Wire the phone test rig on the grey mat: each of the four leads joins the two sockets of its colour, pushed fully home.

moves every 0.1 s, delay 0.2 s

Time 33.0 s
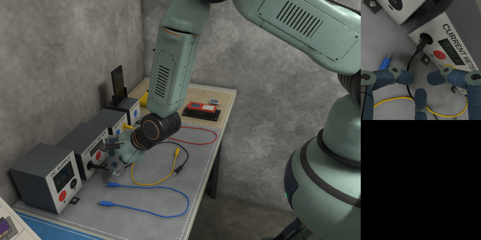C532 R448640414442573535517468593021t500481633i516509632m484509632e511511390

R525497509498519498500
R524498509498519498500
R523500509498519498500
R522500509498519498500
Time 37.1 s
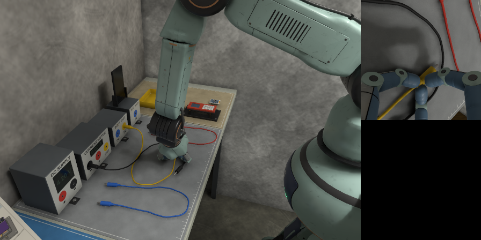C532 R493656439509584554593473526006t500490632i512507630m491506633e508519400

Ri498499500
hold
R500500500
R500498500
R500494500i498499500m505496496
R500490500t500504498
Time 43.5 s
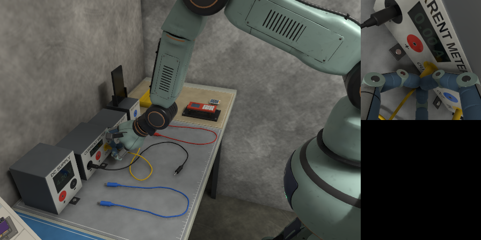C532 R440646435433570525498465594001t500491633i506503630m492507634e510520409

R521484470499496495500
R519488461498494493500t500498500
R516494456498493491500
R512501455498493490500
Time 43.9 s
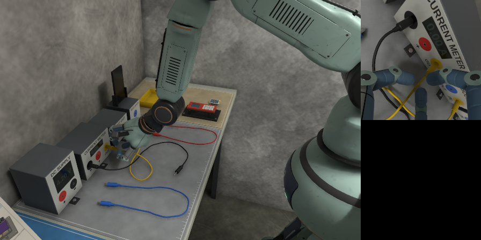C532 R447640427435573522494466594020t500481633i515509632m484509633e514512405

R508506458498493491500
R505512468498494493500
R503513480499496495500
R501509490499498497500
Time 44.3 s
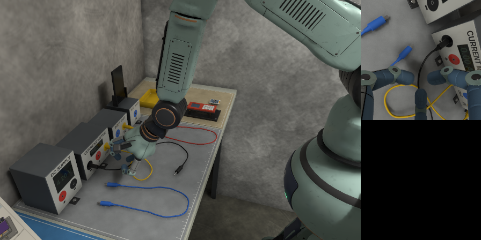C532 R453641406444582513479471593022t500481633i516509633m483510633e514507394

R500503497
hold
hold
R494507501500497500500t500502499i499499499m502499499
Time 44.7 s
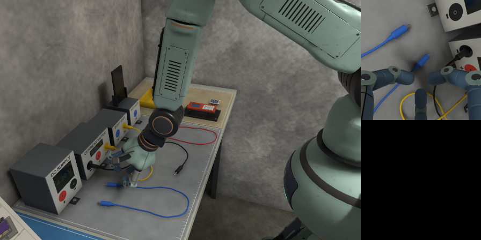C532 R454644402447584511475473593022t500481633i516509633m483510633e513508393

R487515502500494500500t500504498i496498497m505497497
R484519503500493500500t500501499i499499499m501499499
R485517503500493500500t500503499i497498498m503498498
R492514502500495500500t500504498i495497497m505497497
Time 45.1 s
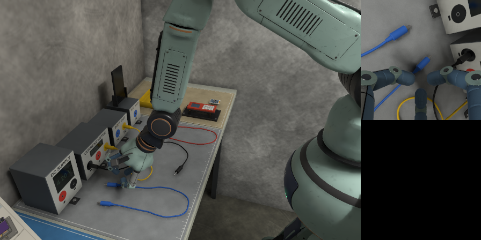C532 R450648403447584507470473591017t500483632i514508631m486508631e510514395

R498512500t500505498i494496497m506497497
R500510500t500500502i500500503m500500503
R500509500t500499501i501501502m499501502
R500505500t500498502i503502503m497502503
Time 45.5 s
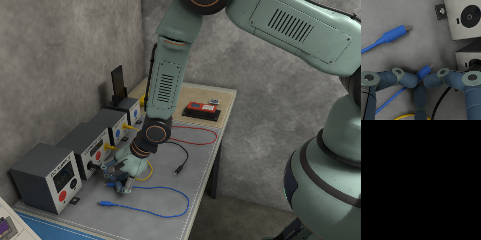C532 R447654403446584504465473590008t500487630i510506629m490506629e508518396

Rt500499501
Ri502501503
R500502500500500500500i502501504
Rt500504501i503501503m503498501
